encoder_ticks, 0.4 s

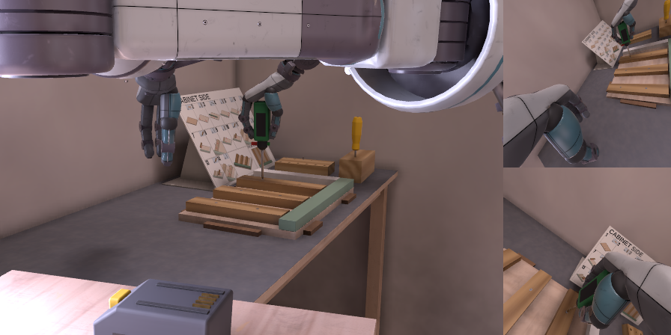R joints 119 57 -103 114 62 -56 48, 721 -202 1028, 1 -5 -100, 95 31 -1, 37, tips 18 29 153, 31 83 154, 6 90 154. L joints 113 83 -91 138 68 -58 37, 530 279 1064, 0 0 -100, -91 40 0, 60, tips 21 -18 154, 29 -98 155, 6 -98 154. Torso joints 484. Base. Camera -310 905 1259, 68 -70 -21, -72 -69 0
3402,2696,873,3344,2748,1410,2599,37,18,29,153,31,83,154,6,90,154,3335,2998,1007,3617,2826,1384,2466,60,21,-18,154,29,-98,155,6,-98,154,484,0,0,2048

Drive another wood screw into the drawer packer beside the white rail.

3392,2696,868,3342,2735,1415,2609,22,24,63,143,29,61,147,6,76,150,3336,2995,1008,3614,2828,1383,2466,59,22,-18,154,29,-98,155,6,-98,154,484,0,0,2048
